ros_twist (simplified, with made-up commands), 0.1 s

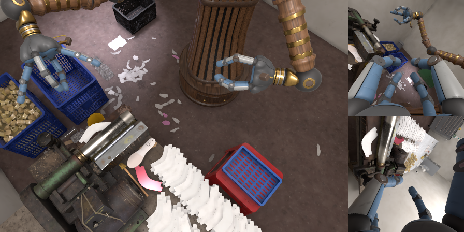R 734 -736 1167, 75 43 -50, 52 8 85, 27, tips 0 -24 179, 146 0 157, 0 23 179, -146 0 157. L 660 -175 1153, -26 -94 -21, -17 -17 97, 44, tips 0 31 179, 32 0 179, 0 -32 179, -32 0 179. Camera 1117 -350 1846, -37 0 -93, 0 100 0

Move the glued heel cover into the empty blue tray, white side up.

right_twist: {linear: {x: 0.001, y: 0.003, z: -0.020}, angular: {x: 0.00, y: 0.00, z: 0.00}}
right_gripper: {position: 0.028}
right_thumb: {thumb_x: 0.000, thumb_y: 0.000, thumb_z: 0.000}
right_index: {index_x: 0.000, index_y: 0.000, index_z: 0.000}
right_middle: {middle_x: 0.000, middle_y: 0.000, middle_z: 0.000}
right_ring: {ring_x: 0.000, ring_y: 0.000, ring_z: 0.000}
left_twist: {linear: {x: -0.001, y: -0.003, z: -0.017}, angular: {x: 0.00, y: 0.00, z: 0.00}}
left_gripper: {position: 0.044}
left_thumb: {thumb_x: 0.000, thumb_y: 0.000, thumb_z: 0.000}
left_index: {index_x: 0.000, index_y: 0.000, index_z: 0.000}
left_middle: {middle_x: 0.000, middle_y: 0.000, middle_z: 0.000}
left_ring: {ring_x: 0.000, ring_y: 0.000, ring_z: 0.000}
